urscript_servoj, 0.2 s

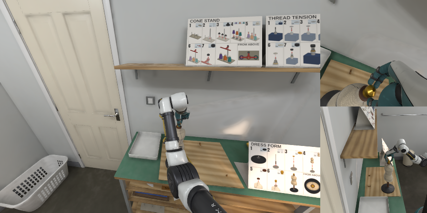R joints 55 -8 80 -28 -103 24, 613 -229 398, 0 -1 -100, 84 -55 0, 24, tips 9 28 124, 25 67 125, 7 67 125, -10 41 56, -22 41 51. Torso joints 456. Base. Camera 83 -18 789, 88 -15 -44, -17 -99 0
servoj([0.9585, -0.1429, 1.4020, -0.4882, -1.7923, 0.4225])
rq_move(191)
set_thumb([0.009, 0.028, 0.124])
set_index([0.025, 0.067, 0.125])
set_middle([0.007, 0.067, 0.125])
set_ring([-0.010, 0.041, 0.056])
set_little([-0.022, 0.041, 0.051])
set_torso([0.456])
set_base([0.000, 0.000, 0.0000])

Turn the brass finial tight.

servoj([0.9588, -0.1421, 1.3979, -0.4869, -1.7904, 0.4240])
rq_move(170)
set_thumb([0.013, 0.023, 0.124])
set_index([0.024, 0.071, 0.125])
set_middle([0.007, 0.070, 0.125])
set_ring([-0.010, 0.040, 0.063])
set_little([-0.021, 0.040, 0.056])
